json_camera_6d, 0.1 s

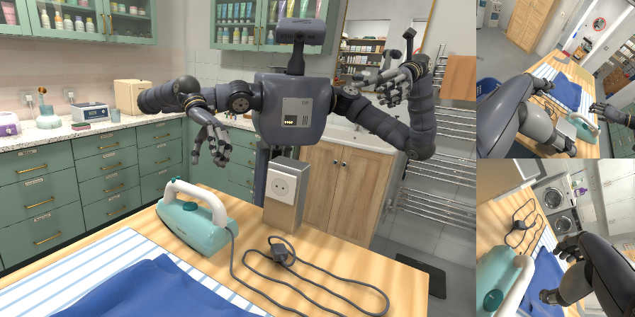R -74 6 683, -16 97 -16, 87 6 -49, 64, tips 15 7 125, 21 86 125, 4 86 125, -12 87 122, -27 89 109. L 350 -187 728, -95 32 7, -6 -38 92, 96, tips 15 12 123, 21 -106 124, 4 -106 125, -13 -107 122, -28 -104 102. Camera 468, 6 -93 -36
{"right": {"position": [-0.074, 0.006, 0.683], "rotation": [0.471, 0.222, 0.854, 0.867, 0.060, -0.494], "gripper": 0.064, "thumb": [0.015, 0.007, 0.125], "index": [0.021, 0.086, 0.125], "middle": [0.004, 0.086, 0.125], "ring": [-0.012, 0.087, 0.122], "little": [-0.027, 0.089, 0.109]}, "left": {"position": [0.350, -0.187, 0.728], "rotation": [-0.318, -0.868, -0.382, -0.059, -0.383, 0.922], "gripper": 0.096, "thumb": [0.015, 0.012, 0.123], "index": [0.021, -0.106, 0.124], "middle": [0.004, -0.106, 0.125], "ring": [-0.013, -0.107, 0.122], "little": [-0.028, -0.104, 0.102]}}

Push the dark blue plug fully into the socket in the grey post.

{"right": {"position": [-0.038, 0.023, 0.664], "rotation": [0.335, 0.258, 0.906, 0.933, 0.046, -0.358], "gripper": 0.064, "thumb": [0.015, 0.008, 0.125], "index": [0.021, 0.087, 0.125], "middle": [0.004, 0.086, 0.125], "ring": [-0.012, 0.087, 0.122], "little": [-0.027, 0.089, 0.109]}, "left": {"position": [0.351, -0.187, 0.728], "rotation": [-0.317, -0.868, -0.382, -0.059, -0.384, 0.922], "gripper": 0.096, "thumb": [0.015, 0.012, 0.123], "index": [0.021, -0.106, 0.124], "middle": [0.004, -0.106, 0.125], "ring": [-0.013, -0.107, 0.122], "little": [-0.028, -0.104, 0.102]}}
